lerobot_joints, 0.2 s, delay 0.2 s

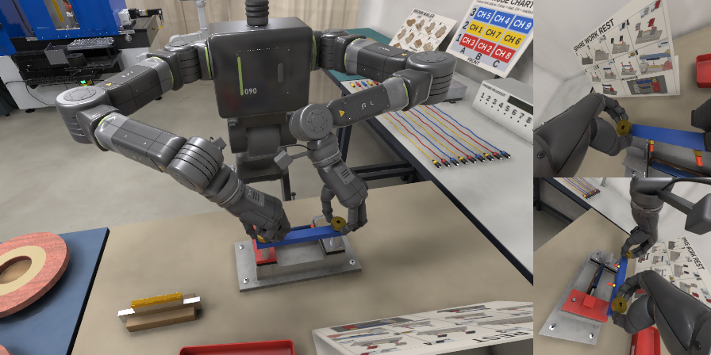R joints 89 36 -91 87 110 -57 -36, 500 -78 162, -1 0 -100, 18 98 0, 24, tips 15 27 124, 24 67 125, 6 66 125, -10 43 56, -22 42 51. L joints 93 22 -97 100 58 -98 113, 499 84 162, 0 -1 -100, -81 -58 1, 24, tips 16 -27 124, 24 -66 125, 6 -66 125, -10 -43 56, -22 -42 51. Torso joints 375. Base. Camera 895 -127 638, -77 11 -63, 17 98 -3
{"right_j1.pos": 89.1, "right_j2.pos": 36.5, "right_j3.pos": -91.4, "right_j4.pos": 86.8, "right_j5.pos": 109.9, "right_j6.pos": -56.6, "right_j7.pos": -35.6, "right_grip.pos": 25, "right_thumb_x.pos": 15.1, "right_thumb_y.pos": 27.1, "right_thumb_z.pos": 123.9, "right_index_x.pos": 24.1, "right_index_y.pos": 66.5, "right_index_z.pos": 125.3, "right_middle_x.pos": 6.0, "right_middle_y.pos": 66.2, "right_middle_z.pos": 124.8, "right_ring_x.pos": -9.8, "right_ring_y.pos": 43.1, "right_ring_z.pos": 56.0, "right_little_x.pos": -21.6, "right_little_y.pos": 41.5, "right_little_z.pos": 50.7, "left_j1.pos": 93.5, "left_j2.pos": 22.0, "left_j3.pos": -97.2, "left_j4.pos": 100.3, "left_j5.pos": 58.3, "left_j6.pos": -98.4, "left_j7.pos": 113.3, "left_grip.pos": 25, "left_thumb_x.pos": 15.7, "left_thumb_y.pos": -27.2, "left_thumb_z.pos": 124.2, "left_index_x.pos": 23.6, "left_index_y.pos": -66.0, "left_index_z.pos": 124.8, "left_middle_x.pos": 5.9, "left_middle_y.pos": -66.4, "left_middle_z.pos": 124.8, "left_ring_x.pos": -10.0, "left_ring_y.pos": -42.8, "left_ring_z.pos": 55.9, "left_little_x.pos": -21.8, "left_little_y.pos": -41.7, "left_little_z.pos": 51.1, "t1.pos": 374.6, "forward.pos": 0.0, "left.pos": 0.0, "turn_left.pos": 0.0}

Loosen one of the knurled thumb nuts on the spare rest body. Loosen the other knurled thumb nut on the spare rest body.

{"right_j1.pos": 85.1, "right_j2.pos": 25.3, "right_j3.pos": -84.3, "right_j4.pos": 66.3, "right_j5.pos": 120.3, "right_j6.pos": -82.9, "right_j7.pos": -77.3, "right_grip.pos": 10, "right_thumb_x.pos": 14.9, "right_thumb_y.pos": 38.2, "right_thumb_z.pos": 120.9, "right_index_x.pos": 23.1, "right_index_y.pos": 61.6, "right_index_z.pos": 123.4, "right_middle_x.pos": 6.0, "right_middle_y.pos": 61.4, "right_middle_z.pos": 122.9, "right_ring_x.pos": -9.9, "right_ring_y.pos": 43.3, "right_ring_z.pos": 56.0, "right_little_x.pos": -20.9, "right_little_y.pos": 40.7, "right_little_z.pos": 51.3, "left_j1.pos": 98.6, "left_j2.pos": 10.4, "left_j3.pos": -105.4, "left_j4.pos": 83.5, "left_j5.pos": 77.9, "left_j6.pos": -106.8, "left_j7.pos": 141.9, "left_grip.pos": 10, "left_thumb_x.pos": 16.1, "left_thumb_y.pos": -36.4, "left_thumb_z.pos": 122.1, "left_index_x.pos": 22.6, "left_index_y.pos": -62.2, "left_index_z.pos": 123.8, "left_middle_x.pos": 5.8, "left_middle_y.pos": -62.9, "left_middle_z.pos": 123.8, "left_ring_x.pos": -10.1, "left_ring_y.pos": -43.1, "left_ring_z.pos": 55.6, "left_little_x.pos": -21.2, "left_little_y.pos": -40.9, "left_little_z.pos": 51.3, "t1.pos": 376.8, "forward.pos": 0.0, "left.pos": 0.0, "turn_left.pos": 0.0}
